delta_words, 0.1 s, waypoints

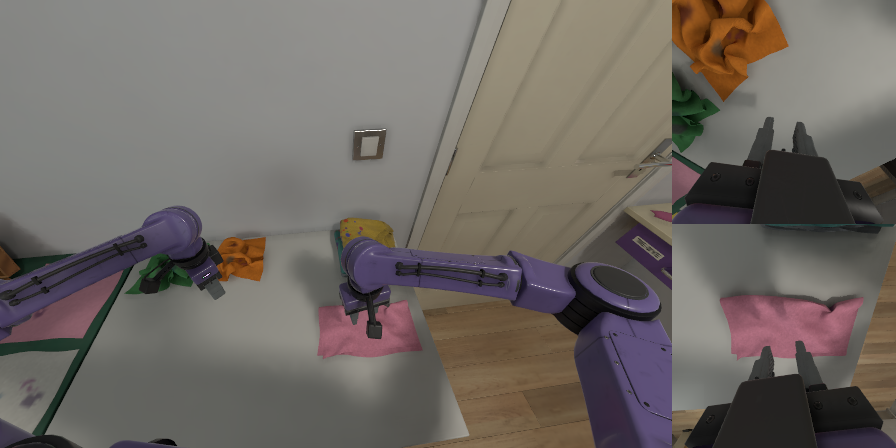R 61 564 254, 3 100 0, 96 -3 28, 33. L -296 542 311, 0 100 0, 71 0 -71, 30. Base. Head 6 46. Camera 1454, 0 72 70, 100 0 0

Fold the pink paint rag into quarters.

R left 40 down 12 near 1 cw 7 L right 0 tipaway 0 B500500500 E505503
